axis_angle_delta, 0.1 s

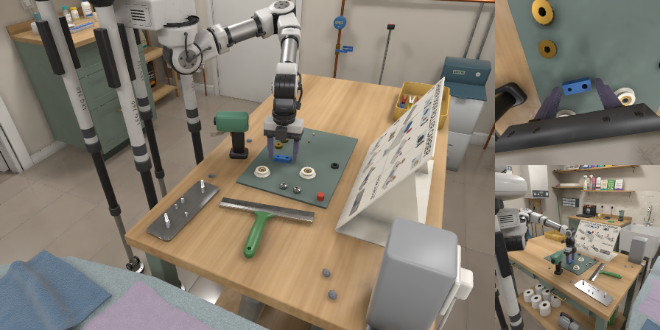R 617 -41 31, 0 0 -100, 98 21 0, 65. Base. Camera 964 -861 628, -41 70 -58, 88 48 -3

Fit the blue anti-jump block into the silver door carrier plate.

position: 0.0 0.0 -0.8; rotation: 0.14 -0.89 -0.44 0.1
base: 0.0 0.0 0.0
